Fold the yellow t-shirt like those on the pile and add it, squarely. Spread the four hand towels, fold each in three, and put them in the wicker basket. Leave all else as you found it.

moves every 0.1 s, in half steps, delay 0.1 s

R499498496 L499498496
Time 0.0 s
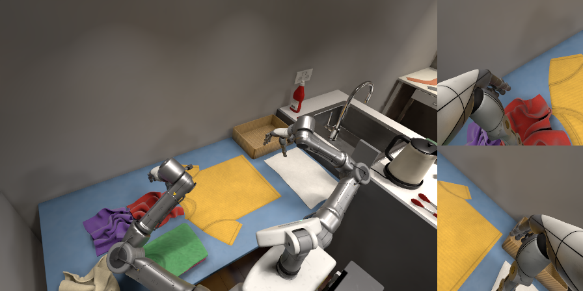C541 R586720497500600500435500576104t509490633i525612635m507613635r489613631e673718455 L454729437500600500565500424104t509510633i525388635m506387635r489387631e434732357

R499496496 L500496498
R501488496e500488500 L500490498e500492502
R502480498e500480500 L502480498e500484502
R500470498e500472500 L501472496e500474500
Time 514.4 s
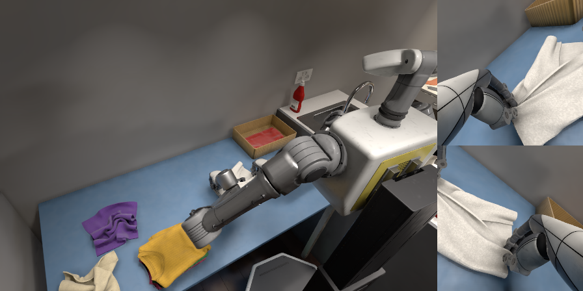C541 R570768493498600503448496585002t518546631i524565635m507564635r489559631e657681503 L516766469498600505537505407000t518453632i525438635m507439634r489442632e500690363

R504488497t501516493 L502490500t501486494
R504482497t501516493 L504486497t501486494
R504478497t501517493 L503482495t501486494
R504474497t501517493 L503478495t501486494
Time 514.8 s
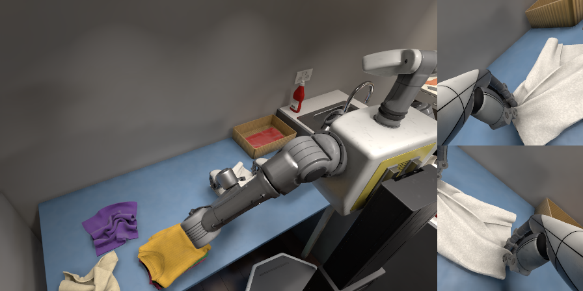C541 R570766493498600503448497585002t518546631i524565635m507564635r489559631e657680504 L516764469498600505537505407000t518453632i525438635m507439634r489442632e499689363

R504470497t501517493r500499500 L503474495t501486494
R506470497t501517493e498482512 L503472495t501486494
R505468495t501516493 L503470493t501486494
R505464493t501517493 L505468491t501486494
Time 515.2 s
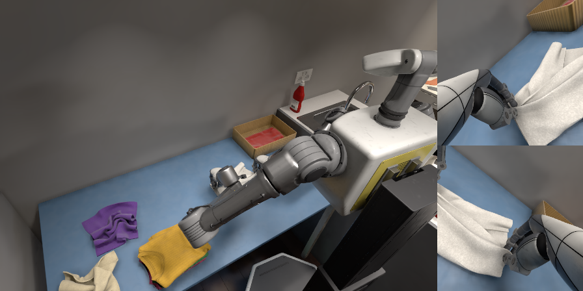C541 R570760492498600503448496585002t518546632i524565635m507564635r489558631e658677506 L516759468498600505537505407000t518453632i525438635m507439634r489442632e498687362

R507462491t501517493i498484495 L506466489t501486494
R507458493t501517493 L508462487t501486494
R507458493t501517492i498484494m499492496e500480512 L508462487t501486494e483476495
R507464491t501518493i498484494m499491497r500499500e496480513 L506468487t501486494
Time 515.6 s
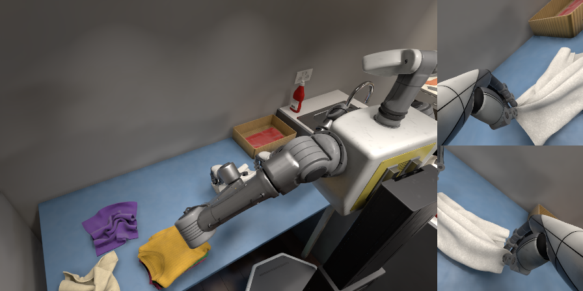C541 R571752491498600503448496585002t518546632i524565636m507564635r489558631e659674508 L517752466498600505537505407000t518453632i525438635m507439634r489442632e495683360

R505474493t501518492 L505476491t501486494
Rt501518492i498484494 L503486495t501486494
R502494500t501519492i498483494m500491496 Lt501486494
Rt502519492 Lt501486494
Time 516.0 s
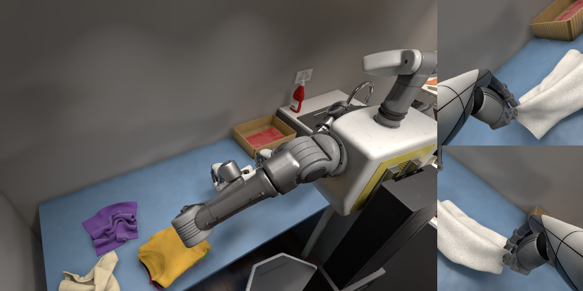C541 R572748490498600503448497585002t518546632i524565636m506563636r489557631e659672510 L518748464498600505537505407000t518453632i525438635m507439634r489442632e493680359

Rt502519492 Lt501486494
Rt502519491r500499500 Lt501486494
Rt502519491 Lt501486494
Rt502519491 Lt501486494
Rt502519492 L504496497t501486494
R504496497t502519492 Lt501486494
Rt502519492 L502498498t501486494
Rt502519491i498483493m500491496 Lt501486494
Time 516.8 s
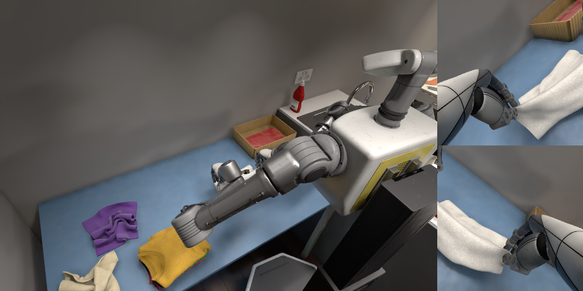C541 R572747490498600503448497585002t518546632i525564636m506563636r489556631e659672510 L518748464498600505537505407000t518453632i525438635m507439634r489442632e493680359

Rt502519491 Lt501486494
R502500500t502519491 Lt501486494
Rt502519492 Lt501486494
R502496500t502519492 L502496500t501486494
R499486504t502519492 L500486502t501486494
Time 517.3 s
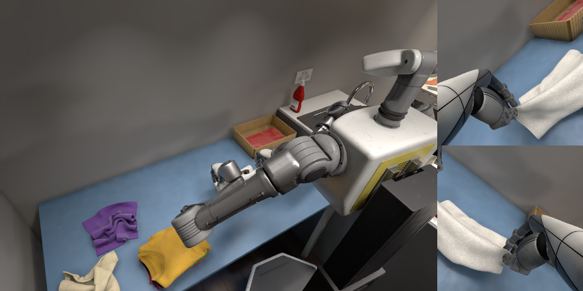C541 R572748490498600503448497585001t518546632i525564636m506563636r489556631e659672510 L518748464498600505537505407000t518453632i525438635m507439634r489442632e493680359

R495474509502498502500t502520492 L499472506502500500500t501486494
R492458515t502520492 L496458513t501486494
R489448520502496502500t502519492e495462519 L493448517t501486494
R486444525t502519491e493456521 L491442520500500502500t501486494
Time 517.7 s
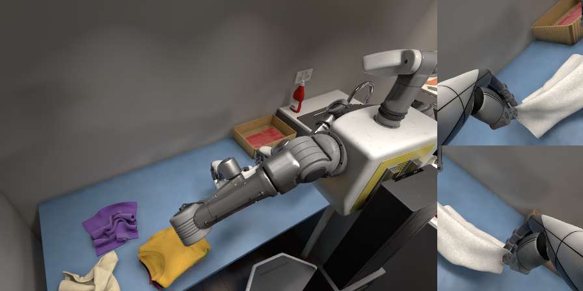C541 R570742492498600504447495585001t518546633i525564636m506563636r489556631e659669512 L517743466498600506537506407000t518453632i525438635m507439634r489442632e491678360

R482442527502498502500t502519491e495458519 L491440522t501486494
R484442529502498502500t502519491e497462517 L488442524t501486494
R484442529502498502500t502519491e495458517 L488440526502500500500t501486494
R483440531502498502500t502519492e495456517 L488438526t501486494
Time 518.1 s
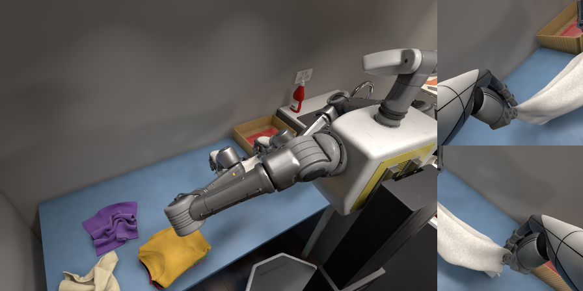C541 R566729498497600506445494584001t518546632i525564636m506563636r489556631e658658516 L514730471498600506537506407000t518453632i525438635m507439634r489442632e486671365

R481438533502498502500t502519492e495454517 L486436528502500502500t501486494
R480436538t502519492e497452517 L483436533t501486494
R478434540502498502500t502520492e496452515 L481434535502500502500t501486494
R477432544t502520491e494450513 L480432540t501486494
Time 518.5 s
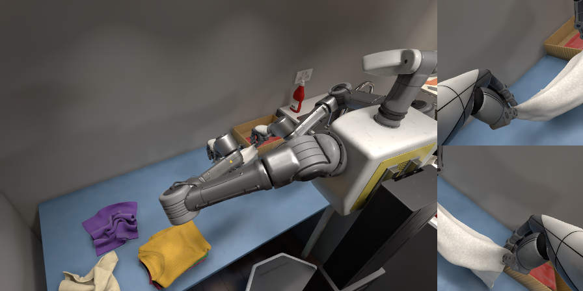C541 R562718505496600507445492583001t518546632i525564636m506563636r489556631e657651519 L511718477497600507537508407000t518453632i525438635m507439634r489442632e482666370

R477432544t502519491e492450511 L478432540502500502500t501486494
R477434546502500502500t502519491i497482493r500499500e491452509 L478432542t501486494
R475434544t502519491e491454507 L478434542502500502500t501486494
R475436546503498504500t502519491e491458506 L476436542t501486494
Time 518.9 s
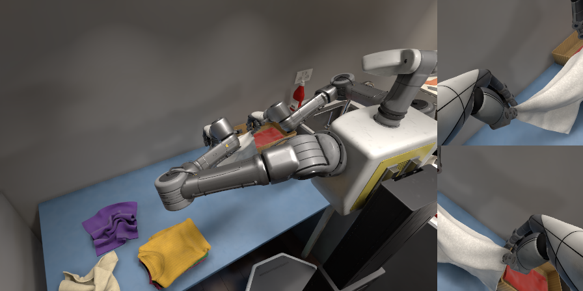C541 R556705515495600508444491582001t518546632i525564636m506563636r489556631e655640522 L505705486497600508537509407000t518453632i525438635m507439634r489442632e479658377

R475440546t502519491 L476440542502500500500t501486494
R475444546t502519491 L478444542504500501500t501486494
R475448544502500502500t502519492m500490496 L478448542t501486494
R475450544t502520492 L476450542t501486494
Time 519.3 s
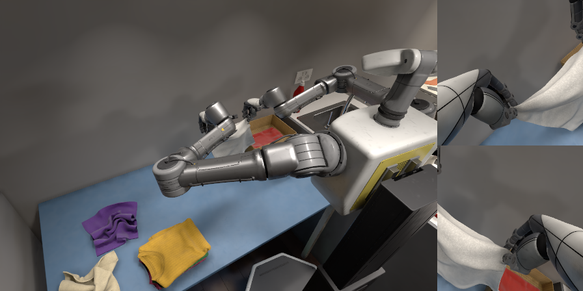C541 R550693525494599508443490582001t518546632i525564636m506563636r489555631e654632523 L500692495496599510537511408000t518453632i525438635m507439634r489442632e477652384

R477452544502498502500t502520492e484470499 L476452542502500500500t501486494
R477452544503498504500t502520491e482466499 L478452542504500501500t501486494
R477456544503498504500t502520491m499490495e479476497 L478454542t501486494
R475458544t502520491e479482495 L476458542502500502500t501486494
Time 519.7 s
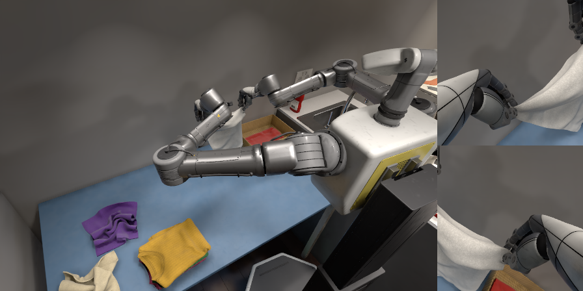C541 R543682536493599510443488581001t518547633i525564636m507563637r489555631e650623522 L494682506496599512536513408000t518453632i525438635m507439634r489442632e476646393

R477460544502500502500t502520491e475482496 L476460542502500502500t501486494
R481470533502500502500t502520491e481488495 L483470533502500502500t501486494e501488530
R488478524503498504500t502520491 L488476524t501486494
R496486511t502520491 L496486511502500502500t501486494
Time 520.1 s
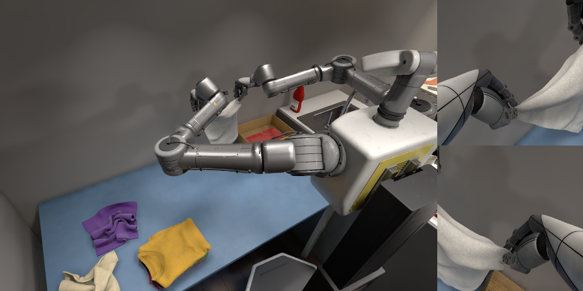C541 R538675544493599510443487581001t518547633i525564636m507563636r489555631e647620522 L489675513495599512536513408000t518453632i525438635m507439634r489442632e476644398

R504496501502500502500t502520491 Lt501486494
Rt502520491 Lt501486494
R504498497t502520491 Lt501486494
Rt502520491 Lt501486494
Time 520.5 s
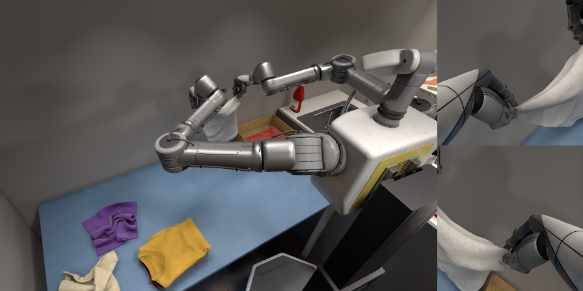C541 R537674545491599511442486580001t518547633i525564636m506563636r489555631e647620521 L488674515495599513536514408000t518453632i525438635m507439634r489442632e476643400

R500498500t502520491 L502498500t501486494
R490500500t502520491 L490498500t501486494
R474502500t502520491 L476496500t501486494
R457506499t502520491 L459498498t501486494
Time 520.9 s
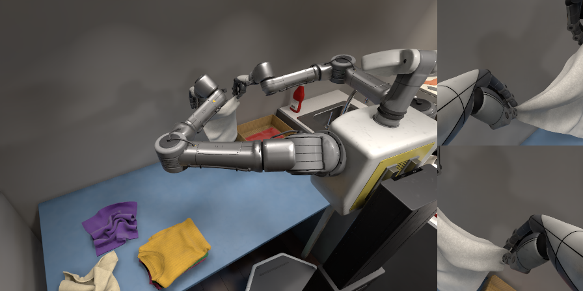C541 R536674545491599511442486580001t518547633i525564636m506563636r489555631e646620521 L487674515495599513536514408000t518453632i525438635m507439634r489442632e476643399

R445512497t502520491 L451500496t501486494
R444518495t502520491 L450500492t501486494
R450522492t502520491e437516471 L459500486t501486494
R462526490t502520491 L467500485t501486494
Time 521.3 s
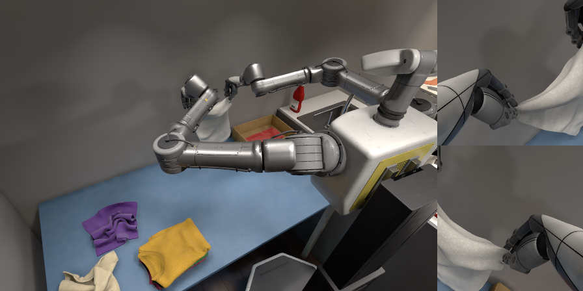C541 R525677545492599511442486580001t518547633i525564636m506563636r489555631e635623517 L477674515495599513536514408000t518453632i525438635m507439634r489442632e475641397

R470528487t502520491 L475502484502498500500t501486494
R477536483t502520491 L484512478t501486494
R482536478502500500500t502520491 L491518471t501486494
R489546471t502520491 L500530460t501486494
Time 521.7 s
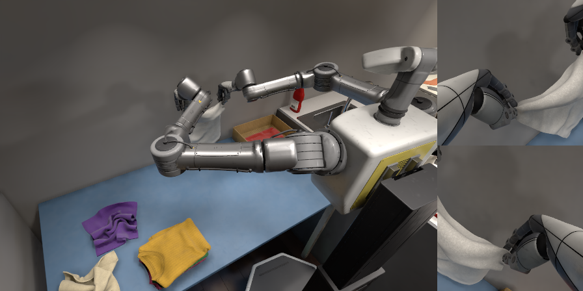C541 R517685542492599511442486580001t518547633i525564636m506563636r489555631e625628511 L471677510495599514537514408000t518453632i525438635m507439634r489442632e474640390

R495552466500498500500t502520491 L508542450t501486494
R503552467t502520491e493534491 L518548447t501486494
R511552468500498502500t502520491e499532496 L526550447t501486494
R517552467t502520491e504534497 L531550451t501486494
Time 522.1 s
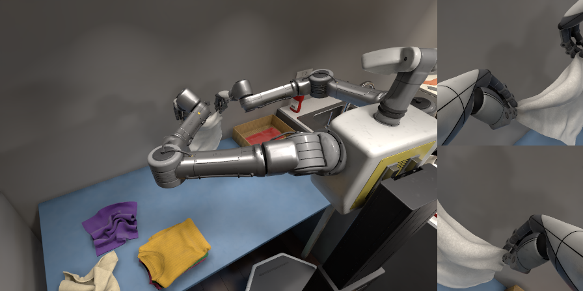C541 R515696536492599512441486580001t518547633i525564636m506563636r489555631e624635510 L472686500495599514537515408000t518453632i525438635m507439634r489442632e474644380

R521552466500498500500t502520491 L531546453t501486494
R524554462t502520491 L533548450498502500500t501486494
R524554460498498500500t502520491 L532550448t501486494
R527554455498498500500t502520491 L534552448498502498500t501486494
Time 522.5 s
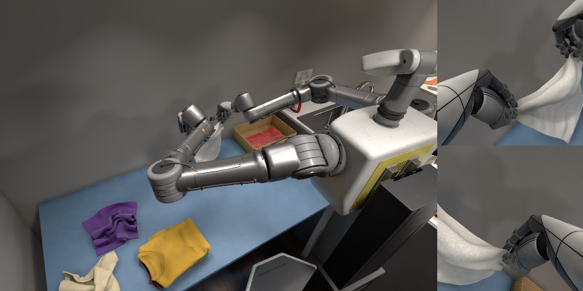C541 R519706530492599512441486579001t518547633i525564636m506563636r489555631e627641510 L477695491495599514536515408000t518453632i525438635m507439634r489442632e475647373

R531554451498496498500t502520491e512534496 L536552446498502498500t501486494
R533552450t502520491e512532496 L536552444t501486494
R533552450t502520491e511536494 L536552444498502500500t501486494
R532552448498498498500t502520491e511538492 L536552446t501486494
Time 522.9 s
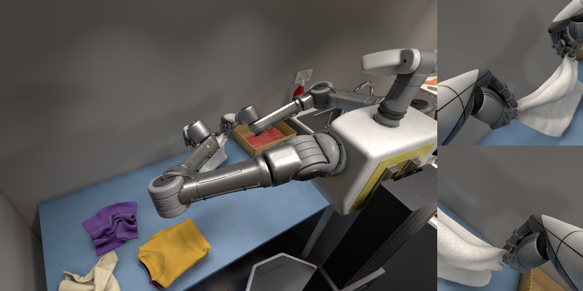C541 R524718520492599510439487578001t518546633i525564636m506563636r489555631e630648510 L484706480495599513535514408000t518453632i525438635m507439634r489442632e478651363

R532552448t502520491e511538490 L536554446498502498500t501486494
R534552448498498498500t502520491e511538490 L536554446498502498500t501486494
R532548448t502520491e510536488 L536552446498502498500t501486494
R531546451498498498500t502520491e510536488 L534550448t501486494
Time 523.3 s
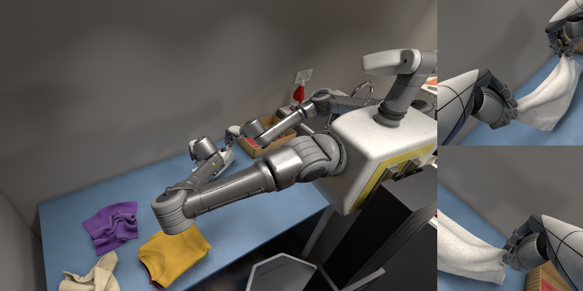C541 R531729509493599509438488578001t518546633i525564636m506563636r489555631e633656508 L491718469496599512534512407000t518453632i525438635m507439634r489442632e482657354

R529544453t502520491e508534487 L533550450t501486494
R529544455498498498500t502520491e508532487 L533552450498500500500t501486494
R527542455t502520491e508530487 L531550453t501486494
R526542457498496500500t502520491 L531550455498500498500t501486494
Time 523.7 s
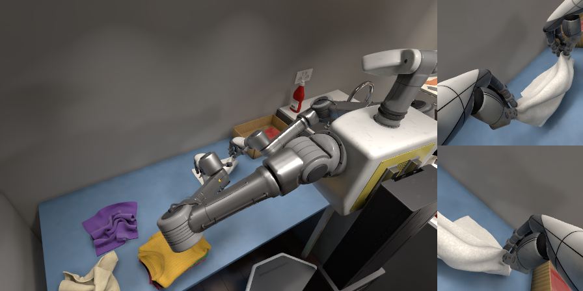C541 R537740498494599508437490577001t518546633i525564636m506563636r489555631e636665505 L499731457496599511534511407000t518453632i525438635m507439634r489442632e489664343

R526540457t502520491 L529550455t501486494
R526540459498498498500t502520491 L529550455498502498500t501486494e526520472
R526538459500498498500t502520491 L529552455t501486494e526520472
R526536459500498498500t502520491 L527550455498500500500t501486494
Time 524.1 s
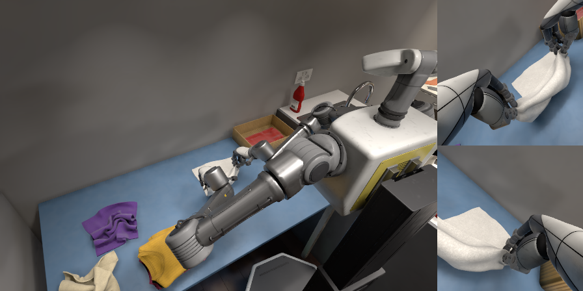C541 R542748491494600507436491576001t518546633i525564636m506563636r489555631e638671503 L504740449497600509534510406000t518453632i525438635m507439634r489442632e494668338

R524534460498498498500t502520491e504524485 L528548457t501486494
R523532464498498498500t502520491e502520486 L528546459498500498500t501486494
R523530466t502520491e504520485 L526544461498500498500t501486494
R523528466498498498500t502520491e504522485 L523540466t501486494
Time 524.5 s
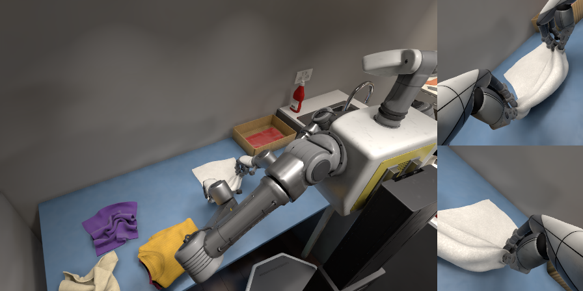C541 R546756483495600506434492575001t518546633i525564636m506563636r489555631e639676500 L509751440498600508534509406000t518453632i525438635m507439634r489442632e501673331

R519524469t502520491e504520487 L521536468498500500500t501486494
R520522471t502520491e504518487 L520534471t501486494
R518518473t502520491e502516488 L518532473498500498500t501486494
R516516475498500498500t502520491 L518530475t501486494
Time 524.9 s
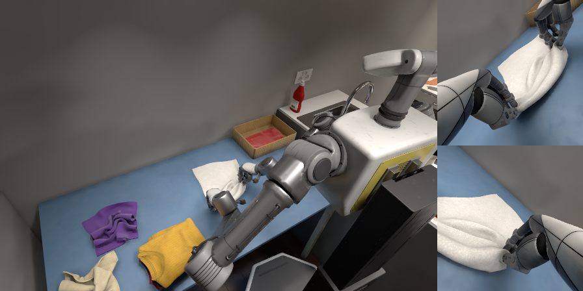C541 R550761476496600505434494575001t518546633i525564636m506563636r489555631e641680497 L514759433498600507534507406000t518453632i525438635m507439634r489442632e507677326

R517516477t502520491 L517526477498500500500t501486494
R513512482t502520491 L513520482t501486494
R510506486t502520491 L510514486t501486494
R507502491t502520491 Lt501486494
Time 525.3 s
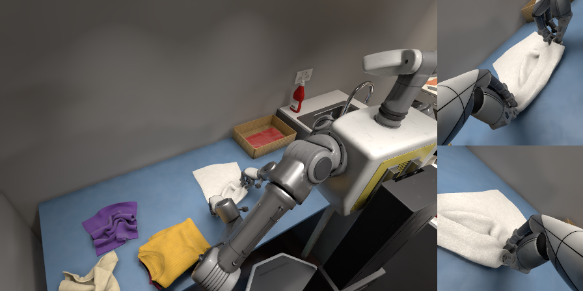C541 R553765471497600504434495575001t518546633i525564636m506563636r489555631e642683495 L517765428498600506534506406000t518453632i525438635m507439634r489442632e512680323

Rt502520491 Lt501486494
Rt502520491 Lt501486494
R502500500t502520491 Lt501486494
Rt502520491 Lt501486494
Rt502520491 Lt501486494
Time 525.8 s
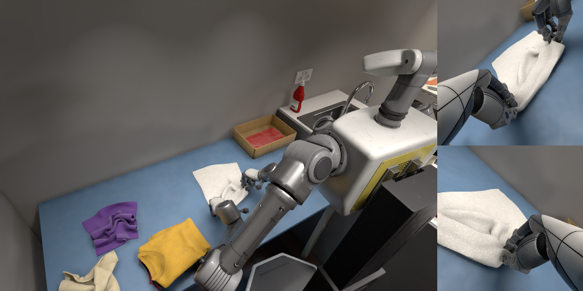C541 R554765470497600504434495575001t518546633i525564636m506563636r489555631e642684495 L517766428498600506534506406000t518453632i525438635m507439634r489442632e513680323

Rt502518492i498483494 L504498497t501487495i498512496
Rt500509496i499488496m500493497r500503500 L503498495t500488495i498511496m500503499
Rt499496500i500496498m500499498r500507500 L503498495498500500500t500490496i499510496
R502498500498500498500t498490501i500502499m500503499r500509500 L503498495498500498500t499498499i500505498m499500500r500497500
Rt499492501i500500499m500501499 L503498495498500498500t498507502i500499500m500497501r500493500
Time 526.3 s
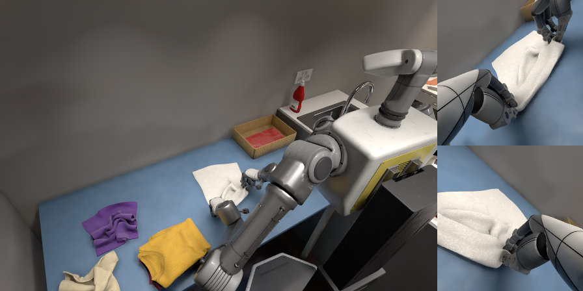C541 R554765470497600504434495575003t518544633i525564636m507562636r489558631e642684495 L517766427498600505534505406000t518453632i524438635m507439634r489442632e513680323

Rt498491501i500504500m500505500r500507500 L503498493t497514502i500493500m500492501r500491499
Rm500503500r500504500 Lt498511502i500496500m501495501r500494500
Rt499494500i500507500m500506500r500506500 L503496495t498510501i500494500m500494500r500494500
R502496500t500499500i500504500m500502500r500502500 L504496497498500500500t500503500i500499500m500499500r500498500
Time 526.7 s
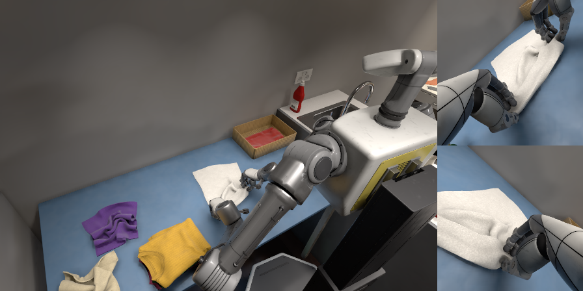C541 R554765470498600503434496575017t516533634i525566635m506566635r489567631e642684495 L517766426499600504534504406015t516464634i525433635m507433635r489434631e512679322

Rt499497500i500505500m500505500r500505500 L504498497t499504500i500496500m500496500r500495500
R502496500t500498500i500502500m500503500r500503500 Lt500502500i500498500r500497500
Rt499495500i500505500m500506500r500506500 L502496498t499505500i500495500m500495500r500494500
R502494498t500498500i500502500m500502500r500502500 Lt500503500i500497500m500498500r500498500
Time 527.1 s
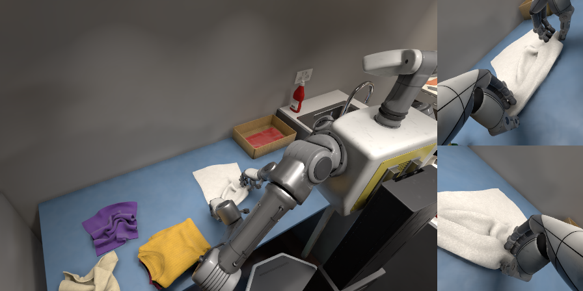C541 R554765471498600503434496575025t515530634i525572635m506571635r489572631e642683495 L518766426499600503534503406023t515469634i525430635m507430635r489429631e512679323

Rt499495500i500504500m500505500r500505500 Lt499505500i500495500m500495500r500495500
R502486500t500498500i500502500m500502500r500502500 L502488500t500502500i500498500m500498500r500498500
R502470500t499495500i500505500m500505500r500505500e496484513 L502472502502500500500t499505500i500495500m500495500r500495500
R500456502t500498500i500502500m500502500r500502500e495476517 L502458502502500502500t500502500i500498500m500498500r500498500
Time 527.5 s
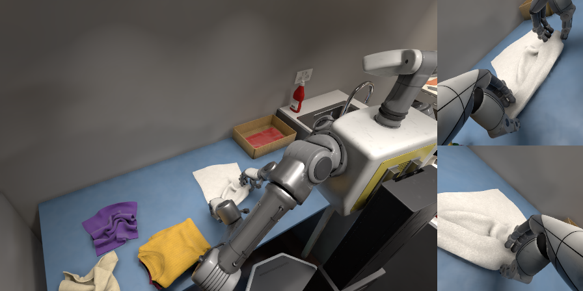C541 R554763470498600503434496575034t514526634i525576635m507576635r489577631e642682496 L518764426499600503534503406033t515474634i525425635m507425635r489424631e511677322

R499452504502500502500t499495500i500504500m500505500r500505500e495476517 L500454502502500502500t499505500i500495500m500495500r500495500
R499460506t499495500i500504500m500504500r500504500 L500460510502500502500t499506500i500495500m500494500r500495500
R498476511502502500500r500504500 L495476521t499505500
R495490517500504500500m500502500 L489488534
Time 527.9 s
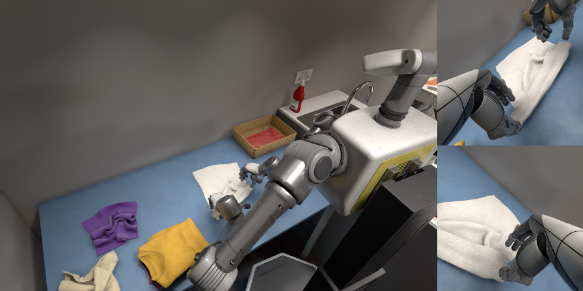C541 R553754472497600504434495575045t514520634i525581635m507581635r489582631e641678499 L517756427498600505534505406044t514479634i525419635m507419635r489418631e507674323

R492496528500506500500 L483494549
R491496536498508500500 L478494566e464512564
R490496540498510498500 L474494579498498498500e460514577
R489496546498512498500 L469494588e463518585
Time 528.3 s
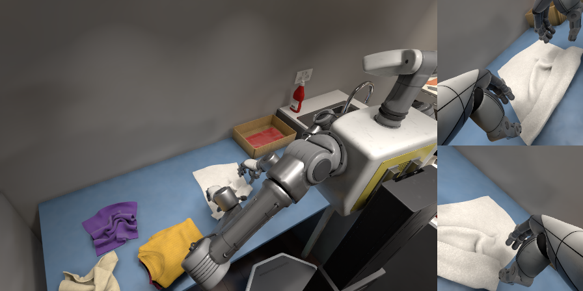C541 R551753477497600503437496577047t513519634i525582635m507583635r489583631e642677500 L513755437498600505534505406047t513481634i525418635m507417635r489417631e503676331

R488496551500514500500e490488504 L466494594e468518590
R488496553500514500500e488488504 L465494599498500500500e471516596
R486494551500514500500e488490502 L465494601498498500500e477516597
R486496551498514500500e488494500 L467494596498498500500
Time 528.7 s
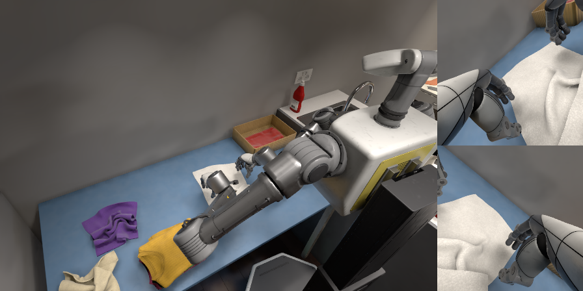C541 R548753487499600503445497583047t513519634i525582635m507583635r489583631e640675501 L506755457499600503535503406047t513481634i525418635m507417635r489417631e496680349

R486496553500514500500e488494498 L466494592498498500500
R488496551500514500500e487494496 L469494586
R489498544500512500500e485494496 L473494575500498500500
R488504542500512500500 L476500565
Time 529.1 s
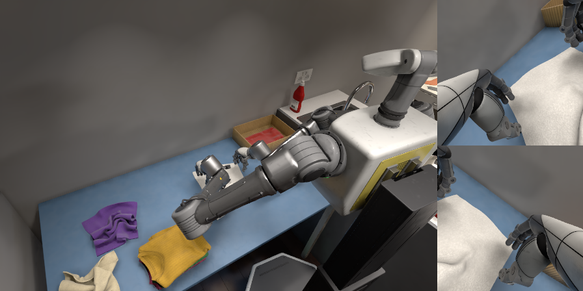C541 R545753499499600501453498589047t513519634i525582635m507583635r489583631e638674501 L498754477500600501536501407047t513481634i525418635m507417635r489417631e492682368

R488514542502512502500 L475512561502498502500
R488526542504512501500 L476522556504498501500
R489536536504510501500 L481530548504496501500
R492538528502508502500 L485534535
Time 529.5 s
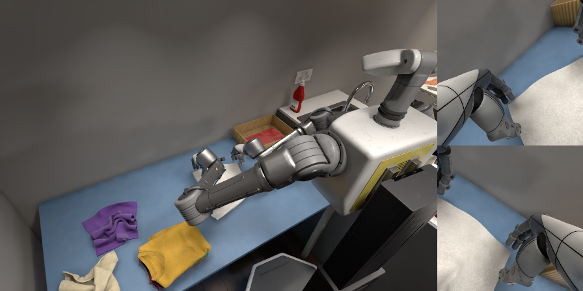C541 R541756508500600502461498592047t513519634i525582635m507583635r489583631e635675498 L493757490500600502537501407047t513481634i525418635m507417635r489417631e493684380

R498536514 L493532519
R501530506e487512480 L499528506
R502526500502500502500e487510482 L504526501
R502522500 L504524499
